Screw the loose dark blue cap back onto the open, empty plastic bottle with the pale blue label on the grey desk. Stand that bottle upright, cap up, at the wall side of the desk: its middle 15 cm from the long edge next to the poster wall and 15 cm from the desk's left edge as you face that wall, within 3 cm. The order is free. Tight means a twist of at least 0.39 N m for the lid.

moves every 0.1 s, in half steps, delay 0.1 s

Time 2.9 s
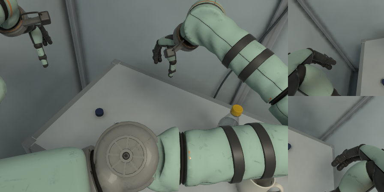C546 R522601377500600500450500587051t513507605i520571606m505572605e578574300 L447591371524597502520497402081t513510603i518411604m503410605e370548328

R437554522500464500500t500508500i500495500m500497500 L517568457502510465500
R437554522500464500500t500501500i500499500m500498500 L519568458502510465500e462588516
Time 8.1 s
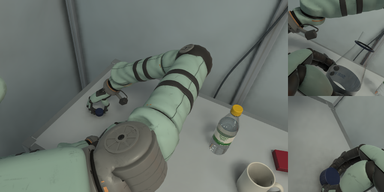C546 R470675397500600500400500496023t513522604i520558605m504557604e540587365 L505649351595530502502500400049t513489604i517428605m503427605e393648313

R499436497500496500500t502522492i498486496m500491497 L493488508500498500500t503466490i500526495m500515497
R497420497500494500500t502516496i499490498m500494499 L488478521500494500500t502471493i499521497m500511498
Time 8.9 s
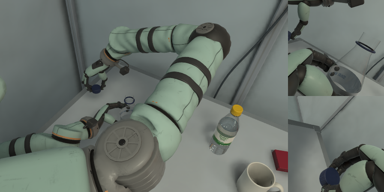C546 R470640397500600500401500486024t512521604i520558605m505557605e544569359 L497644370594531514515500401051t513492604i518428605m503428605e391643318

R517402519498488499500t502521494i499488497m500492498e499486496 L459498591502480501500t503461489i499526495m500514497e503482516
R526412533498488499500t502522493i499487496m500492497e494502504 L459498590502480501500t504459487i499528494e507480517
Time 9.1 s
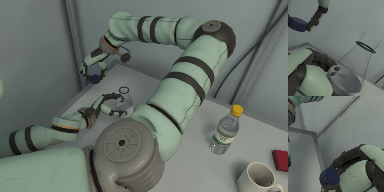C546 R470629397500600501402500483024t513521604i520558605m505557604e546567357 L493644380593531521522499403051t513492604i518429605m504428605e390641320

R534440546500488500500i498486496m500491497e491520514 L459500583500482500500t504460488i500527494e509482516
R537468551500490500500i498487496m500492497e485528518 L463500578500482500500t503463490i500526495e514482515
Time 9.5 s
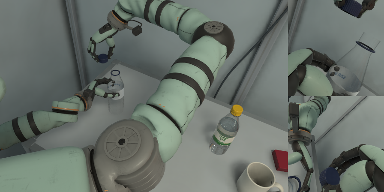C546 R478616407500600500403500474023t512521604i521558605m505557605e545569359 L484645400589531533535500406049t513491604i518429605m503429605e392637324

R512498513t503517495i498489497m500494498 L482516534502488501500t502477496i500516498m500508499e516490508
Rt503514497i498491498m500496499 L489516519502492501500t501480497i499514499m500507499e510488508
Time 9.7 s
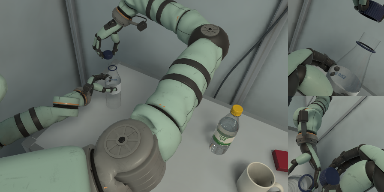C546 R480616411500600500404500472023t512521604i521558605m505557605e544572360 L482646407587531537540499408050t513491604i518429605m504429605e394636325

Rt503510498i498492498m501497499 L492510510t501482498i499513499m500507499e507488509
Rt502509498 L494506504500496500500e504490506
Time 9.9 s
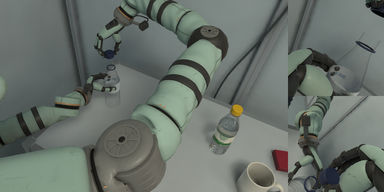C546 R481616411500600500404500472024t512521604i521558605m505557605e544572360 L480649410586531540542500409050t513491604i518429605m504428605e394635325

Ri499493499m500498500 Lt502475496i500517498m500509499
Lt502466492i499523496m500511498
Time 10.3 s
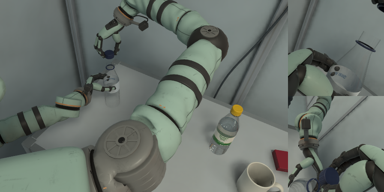C546 R481616411500600500404501472025t513520604i520559606m505557605e544572360 L480649410586531542544500410051t514492605i518429605m504429605e395634326

R498500499 L499500497t502461488i499526494
R499512502498500499500 Lt501464490i499525495m500512497
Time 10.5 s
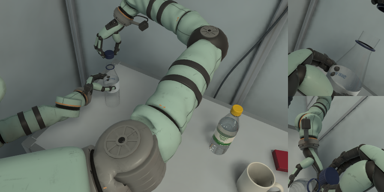C546 R481616411500600500404501472025t513521604i521559606m505557605e544572360 L480649410586531542544500410049t514491604i518429605m504429605e395634326

R499526502497500501500t501512498i498491498m500496499e497532508 Lt500469492i500521496m500511498
R499532502t501513497e499542508 Lt499474495i500518498m500508499
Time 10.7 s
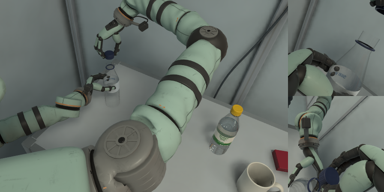C546 R481617412501600500404501472025t513521604i521559606m506557605e543573361 L480649410585531542544500410049t514491605i517429605m504429605e395634326

R499532502m500495498e497536508 Lt499479496i500515498m500507499
R498524499t501512497e499522502 Lt498482497i499512499m500506499
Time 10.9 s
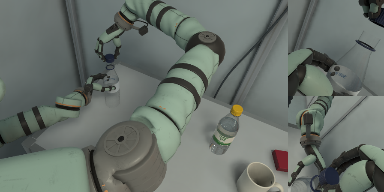C546 R481621412500600499404500472025t513521604i520559606m506557605e543578362 L480650410586531542544500410050t514491605i518429605m504429605e395634326

R499516497m500496499e500514500 Lt498483498m500505499
R499510497t501511497i499492498m500497499 Lt499480497i499513499m500506499
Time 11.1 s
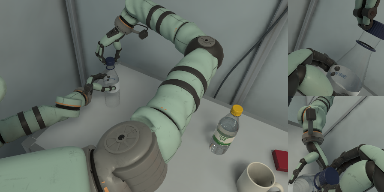C546 R481624412500600499404500472024t513520604i520558606m506557605e544580362 L480649410585531542544500410051t514492604i518429605m504429605e395634326

R499510497501504498500t501513497i499491498m500496499 Lt500472495i499518498m500508499
R499504497500522500500 Lt500467492i499521496m500511498
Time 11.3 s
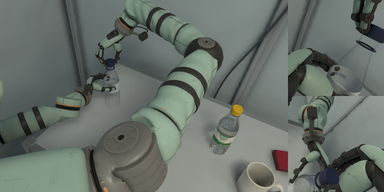C546 R481626412500600499404500472025t513520604i520558606m506557605e544581362 L480649410585531542544500410051t514493604i518429605m504429605e395634326

R499500497500544500500 Lt501463491i499524496m499512498
R501498496501572498500t502514497 Li499525496
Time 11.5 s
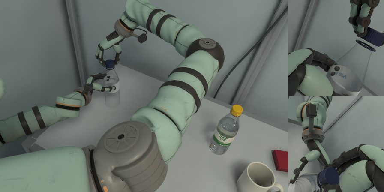C546 R481627412500600499402500479024t513521604i520558606m506557605e545581361 L480649411586531542544500410050t514492604i518429605m504429605e395634326

R503498497501592498500t503515496i498490497m500495498 Lt500465491i499524496
R501498498502600501500m500494498 Lt500467492i499522496m500511498
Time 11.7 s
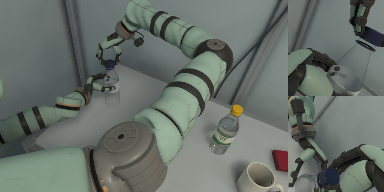C546 R481627412501600499400501505024t512521604i520558606m506557605e550579357 L480649410586531542544500410050t514491604i518429605m504429605e395634326

R499498497502604501500t503514496m500495498 Lt500470493i499520497m500510498
R498498495500604500500t502515496 Lt500473494i499519497m500509498
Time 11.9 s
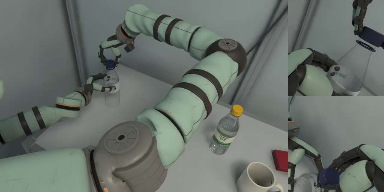C546 R482627412501600499409501542024t513521604i520558606m506557605e554575353 L480649410586531542544500410049t514491604i518429605m504429605e395634326

R497498497500602500500t502517495i499489497m499494498 Lt499475495i499517498m500509499
R499498497503604499500t503520494e473474516 Lt499476496m500508499
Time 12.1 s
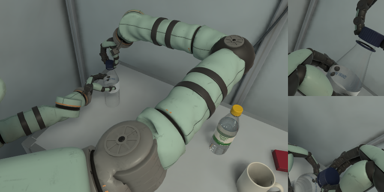C546 R481627412500600498432501573024t513520604i520558605m506557604e555571351 L480649410586531542544500410050t514491604i518429605m504429605e395634326

R499498497503604499500i498489497m500493498 Li499516498
R496498499501604498500i498488497m500493498
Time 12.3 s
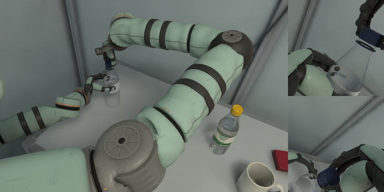C546 R481627411500600498465501594024t512521604i520558605m505557604e553569352 L480649410586531542544500410050t514492604i518429605m504429605e395634326

R496498499501606498500t504519495
R496498499501604496500i498489497m500494498e410468544 Lt499473495i500518498m500509499
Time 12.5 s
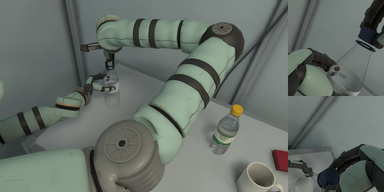C546 R481627411499600499504502600024t512521604i520558605m505556604e547567356 L480649410585531542544500410050t514492604i518429605m504429605e395634326

R496498499499600496500t504518495 Lt500470494i500520497m500510498
R499498497499588496500t505516496i498490498m500495499 Lt500469493i499521497m500511498
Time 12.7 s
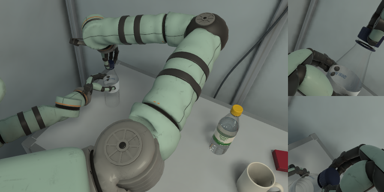C546 R481627411498600499542501591024t512521604i520557605m505556604e539563361 L480649411585531542544500410050t514492604i518429605m504429605e395634326

R499498497499568496500t504512497i499493498m500497499 Lt500468493i499522497
R498498499499538496500t501504500i500498500m500499500
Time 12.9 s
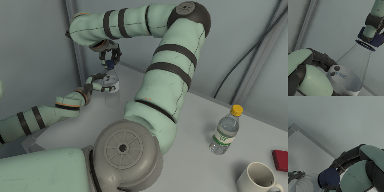C546 R481627411499600499570501572024t512520604i520558605m505556605e530560364 L480649410586531542544500410050t514491604i518429605m504429605e395634326

Rt499500500i500501500m500501500
Rt499499500i500501500 Lt499470493
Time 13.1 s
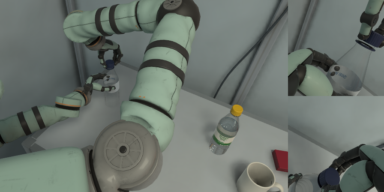C546 R481627411500600500580501560025t512520604i520558606m505557605e525558365 L480649411585531542544500410050t514491604i518429605m504429605e395634326

R499498497500500500500t500499500i500502500m500502500
Rt501498500i500502500m500502500
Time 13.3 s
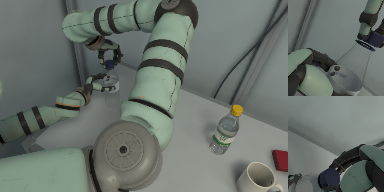C546 R481627411500600500581500559028t511518605i520559606m505558605e525558365 L480649410585531542544500410050t514491604i518429605m504429605e395634326

Rt501495500i500506500m500506500 Lt499471494i499521497m500510498
Ri500505500m500507500
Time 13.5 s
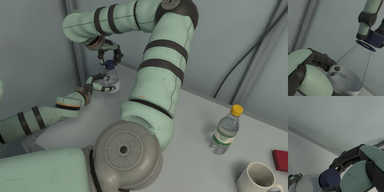C546 R481627411500600500581500559030t511518605i520561606m505560605e525558365 L480649410585531542544500410050t514491604i518429605m504429605e395634326

Rt501497500m500504500
Lt499472494i499519497
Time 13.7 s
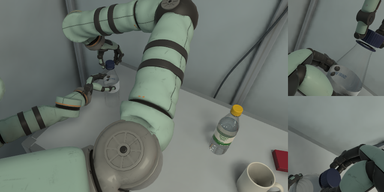C546 R481627411500600500581500559037t512514605i520564606m505564605e525558365 L480649410585531542544500410050t514491605i518429605m504429605e395634326

R501496498500494500500
R501496498500466500500
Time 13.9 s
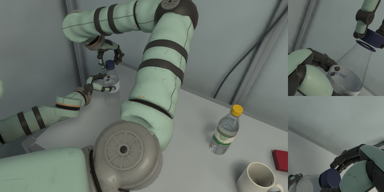C546 R481627411500600500580500559038t512514605i520565606m505565605e525558365 L480649410586531542544500410050t514491605i518429605m504429605e395634326

R501498498500436500500
R501498498500418500500
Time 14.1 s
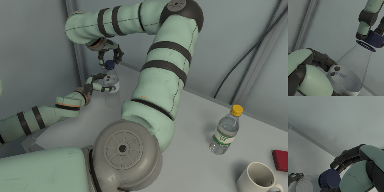C546 R481627412500600499569500572038t512514605i520565606m505565605e528559364 L480649410586531542544500410050t514491605i518429605m504429605e395634326

R501496498499408502500 Lt499473495i499518498m500509499
R500496500499402502500
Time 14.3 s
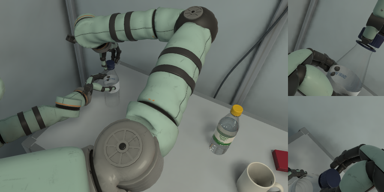C546 R481627411500600499542501591038t512514605i520565606m505565605e536563362 L480649410585531542544500410050t514491605i518429605m504429605e395634326

R498498499501400503500e569524461
R498498499501400503500
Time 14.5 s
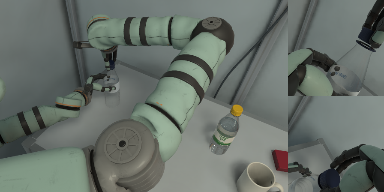C546 R481627412501600499506501600038t512514605i520565606m505565605e544566358 L480649410585531542544500410050t514491605i518429605m504429605e395634326

R498496499499402502500 Li499519497
R500496500499402502500 Lt499472494
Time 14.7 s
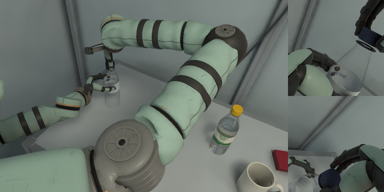C546 R481627412501600499469502595038t512514605i520565606m505565605e550568354 L480649410585531542544500410050t514491605i518429605m504429605e395634326

R500496500501402504500
R498496499501402504500
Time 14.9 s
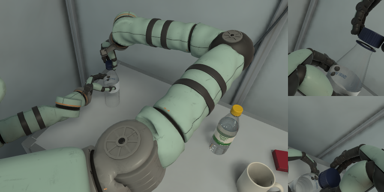C546 R481627412502600499436502577038t512514605i520565606m505565605e554569352 L480649410585531542544500410050t513491605i518429605m504429605e395634326

R497496501499402502500
R497496501499402502500
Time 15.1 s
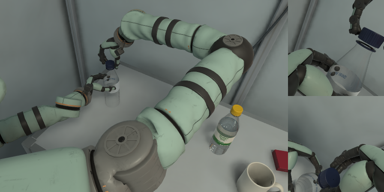C546 R481627412501600500413501549038t512514605i520565606m505565605e555572352 L480649410585531542544500410050t513491604i518429605m504429605e395634326

R496496499499404504500
R497496497499414504500e454528539
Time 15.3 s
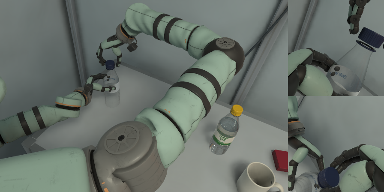C546 R481627412501600500401501515038t512514605i520565606m505565605e552576355 L480649410585531542544500410050t513491605i518429605m504429605e395634326

R495498496499430502500
R495496496500458500500
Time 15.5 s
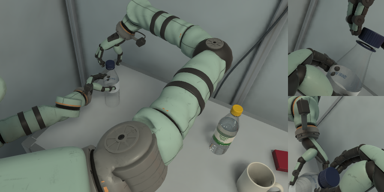C546 R481627412500600500401500484038t512514605i520565606m505565605e548579359 L480649411585531542544500410050t513491605i518429605m504429605e395634326

hold
hold
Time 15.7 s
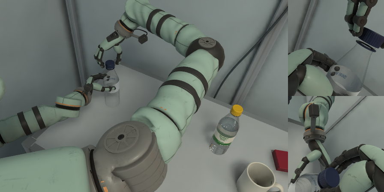C546 R481627412500600500404500472038t512514605i520565606m505565605e544580361 L480649410586531542544500410050t513491605i518429605m504429605e395634326

R501498498
hold
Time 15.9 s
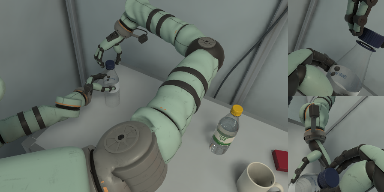C546 R481627412500600500404500472038t512514605i520565606m505565605e544580362 L480649410585531542544500410050t513491604i518429605m504429605e395634326

R499498497
Rt500504500i500496500m500498501
Rt500510500i500491500m500492501
Rt500513500i500487500m500488500
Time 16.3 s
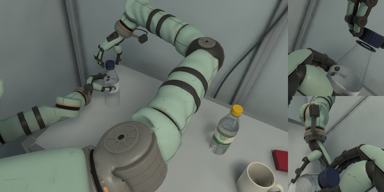C546 R481627412500600500404500472037t513514605i520564606m505564605e544580362 L480649410585531542544500410050t513491604i518429605m504429605e395634326

Rt500504499i500497499m500497499
Rt502516495i499492497m500495497
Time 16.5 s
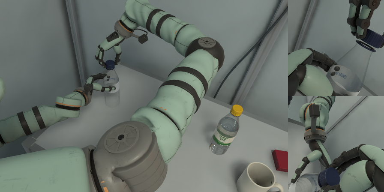C546 R481627412500600500404500472026t512520605i520559606m505558606e544580362 L480649410585531542544500410050t513491605i518429605m504429605e395634326

R499498497t503529488i498486494m500490494
R497496497500504500500t504534485i497482494m499485494
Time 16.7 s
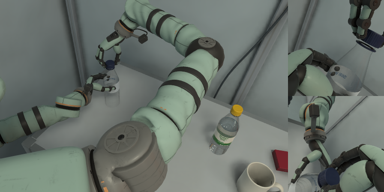C546 R481627412500600500404500472026t512520605i520559606m505558605e544580362 L480649410585531542544500410050t513491604i518429605m504429605e395634326

R497496497500522500500m499486494
R499496496500544500500t505533485i497480494m499485494 L501500498
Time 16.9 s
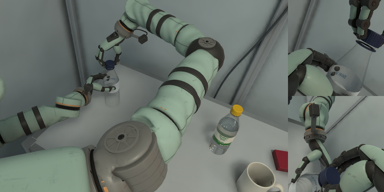C546 R481627412500600500404500474023t512522604i520559605m505557604e544580361 L480649410585531542544500410050t513491604i518429605m504429605e395634326

R499496496500566500500t504526490i498484496m500489496 L501502498
R499496497500582500500t505525491e537470467
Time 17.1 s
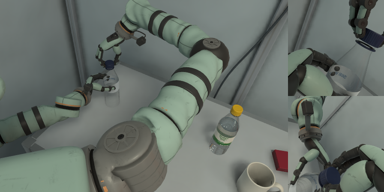C546 R481627412500600500401500490023t511523604i520559605m504557604e548579359 L480649410586531542544500410050t513491604i518429605m504429605e395634326

R499496497500588500500t505528489i498483495m501488496
R498496499500590500500t506532486i498481494m501487495
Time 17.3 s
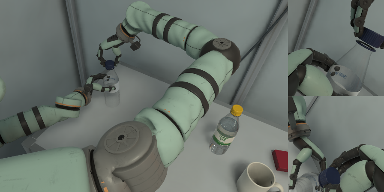C546 R481627412501600499402501520023t511522604i520559605m504557604e552576355 L480650410586531542544500410050t513491604i518429605m504429605e395634326

R496498499500590500500t506533484i498480493m500486494 Lt500473494m499510498
R497498497502588501500 L501502498
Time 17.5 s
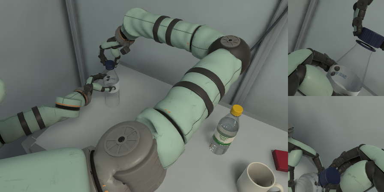C546 R481627412501600499414501552023t511522604i520558605m505557605e554572352 L480650410586531542544500410050t514491604i518429605m504429605e394634326

R497496497502578501500t507533485
R498496499503564499500
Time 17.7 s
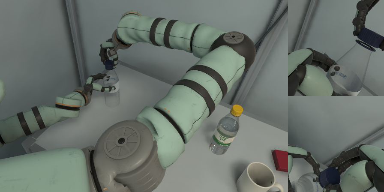C546 R481627411500600499436501577022t510523604i522558605m505557605e555569351 L480650410586531542544500410050t514491604i518429605m504429605e395634326

R497496501501538498500 Lt500474495i499518497m500509498
R498496499501514498500t510533485m500485494
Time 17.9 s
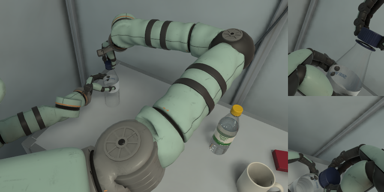C546 R481627411500600499457500590022t509523604i522558605m505557605e553568352 L480650410586531542544500410050t514491604i518429605m504429605e395634326

hold
Rt510530487i496482494m500487495 Lt499475496i499518498m499509499
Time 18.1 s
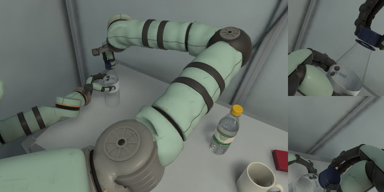C546 R481627412500600499462500593022t509523604i522558605m505557605e553568352 L480650411586531542544500410050t514491604i518429605m504429605e395634326

R498496499500508500500t509533484i496481493m500486494
R496496499500544500500
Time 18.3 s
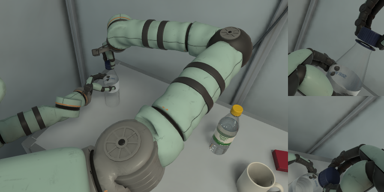C546 R481627411500600500462500593022t511522604i522558605m505557605e553568352 L480650411585531542544500410050t514491604i518429605m504428605e395634326

R497496497500576500500e458480527
R496496499501558498500 Lt499473495i499519498
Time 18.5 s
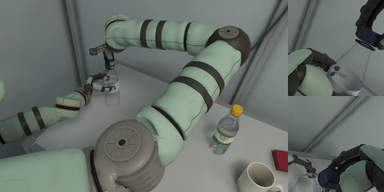C546 R481627411500600499476501597022t511522604i522558605m505557605e551568354 L480650411585531542544500410050t514491604i518428605m504428605e394634326

R498496499501524498500 Lt499470493i499521497m500511498
Rt512533485i495481493m499485494 Lt499469493i499522497
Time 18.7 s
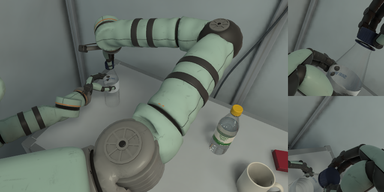C546 R481627411500600499499501600022t509523604i522557605m506558605e547565356 L480650411586531542544500410050t514491604i518428605m504428605e395634326

Lt499468492i499523496m500512498
R498496499500502500500
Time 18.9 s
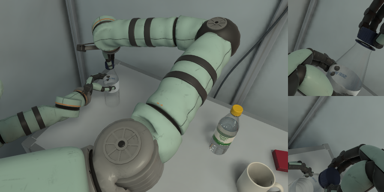C546 R481627411500600500502500600022t508523604i522557605m506558605e547565356 L480650411586531542544500410050t514491604i518428605m504428605e395634326

R496496499500516500500 L499502497
R496496499500530500500t513533484 Lt499470493
